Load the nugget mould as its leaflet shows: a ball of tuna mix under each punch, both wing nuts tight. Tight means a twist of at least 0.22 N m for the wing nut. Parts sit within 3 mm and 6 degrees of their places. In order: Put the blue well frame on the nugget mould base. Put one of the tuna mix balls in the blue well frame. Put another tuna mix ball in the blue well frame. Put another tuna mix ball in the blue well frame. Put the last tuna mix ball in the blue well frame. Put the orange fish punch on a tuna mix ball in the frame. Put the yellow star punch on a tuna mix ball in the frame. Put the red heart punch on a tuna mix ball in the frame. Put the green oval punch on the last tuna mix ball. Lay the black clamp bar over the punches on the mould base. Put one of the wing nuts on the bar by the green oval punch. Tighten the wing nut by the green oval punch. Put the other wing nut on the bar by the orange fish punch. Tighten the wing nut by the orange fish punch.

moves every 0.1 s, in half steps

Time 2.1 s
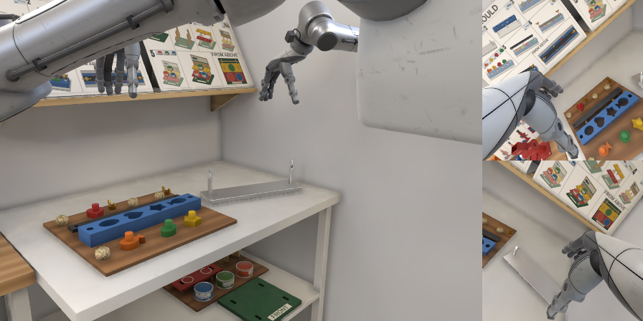C515 R524522527500600500437500577104t509490633i525612635m507613635r489613631e629488508 L436513457500600500563500423104t509510633i525388635m506387635r489387631e428501360

R501498498 L502498497
R487480483 L504510478500510500500t501496501i500504501m500504500r500504500
R468454459500498500500 L505526445500524500500t501493501i500507501m500507500r500507500
R450438439500496500500 L504536419500534500500t502490500i500510500m500510500r500510500
R441440431500492500500 L504540412501538498500t502490500i500510500m500511500r500511500
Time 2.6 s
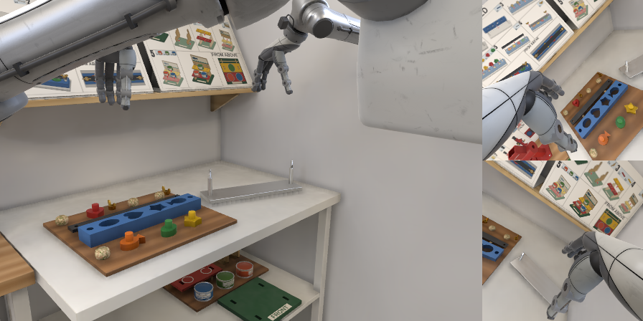C515 R517513519500600500435500576104t509490633i525612635m507613635r489613631e622486510 L437518445499600500548500412088t510501634i525397636m506396635r489395631e428503347

R438452428501488498500 L505542415501540498500t502490500i500510500m500511500r500511500
R438464428501486498500 L505542417501538498500t500494500i500503500m500503500r500506500
R435470429500486500500 L507540419500538500500t501478499i499511500m500506499r500504500
R435474429499484502500 L510540418500538500500t500499500i500500499m500502500
R436476427499482502500e417488495 L510540418498538499500t500496500i500502500m500503500
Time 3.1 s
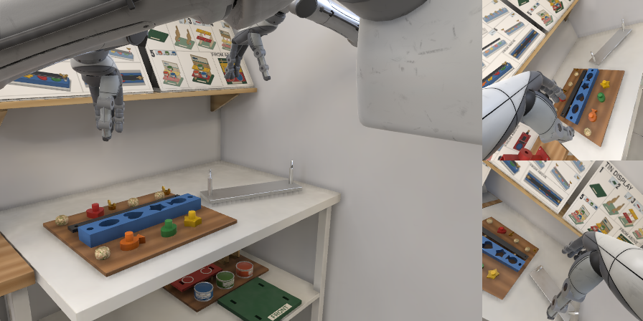C515 R499505500500600500426500567104t509490633i525612635m507613635r489613631e600484511 L438530424499600500515500401063t513486634i524407635m506406635r489405631e430502317

R438476426500482500500e417484492 L508540417498538499500t499509500i501497500m500500501
R438474426500484500500e419488489 L508540417498538499500
R438474426499484502500e416486484 L508542417501538498500
R436476427500482503500 L508540420501538498500
R436476427500482503500 L508540420500538500500t500501500
